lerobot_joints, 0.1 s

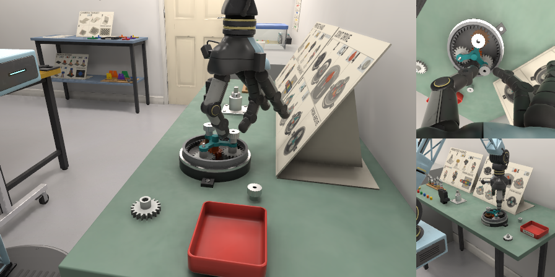R joints -2 34 4 108 -5 39 -32, 688 43 93, -1 1 -100, 75 66 0, 31, tips 0 -28 175, 30 124 157, 0 26 178, -30 122 160. Torso joints 472. Camera 681 -533 313, -7 91 -40, 100 8 1
{"j1.pos": -2.0, "j2.pos": 33.8, "j3.pos": 4.3, "j4.pos": 108.1, "j5.pos": -4.6, "j6.pos": 38.6, "j7.pos": -32.4, "grip.pos": 20, "thumb_x.pos": 0.0, "thumb_y.pos": -28.0, "thumb_z.pos": 175.3, "index_x.pos": 30.3, "index_y.pos": 123.7, "index_z.pos": 157.4, "middle_x.pos": 0.0, "middle_y.pos": 26.0, "middle_z.pos": 177.8, "ring_x.pos": -30.3, "ring_y.pos": 121.7, "ring_z.pos": 159.7, "t1.pos": 471.7}

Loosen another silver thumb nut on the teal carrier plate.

{"j1.pos": -5.8, "j2.pos": 33.7, "j3.pos": -0.7, "j4.pos": 108.3, "j5.pos": 0.2, "j6.pos": 38.1, "j7.pos": -16.0, "grip.pos": 20, "thumb_x.pos": 0.0, "thumb_y.pos": -27.7, "thumb_z.pos": 175.2, "index_x.pos": 30.3, "index_y.pos": 123.9, "index_z.pos": 157.2, "middle_x.pos": 0.0, "middle_y.pos": 25.5, "middle_z.pos": 177.7, "ring_x.pos": -30.3, "ring_y.pos": 125.4, "ring_z.pos": 156.1, "t1.pos": 471.7}
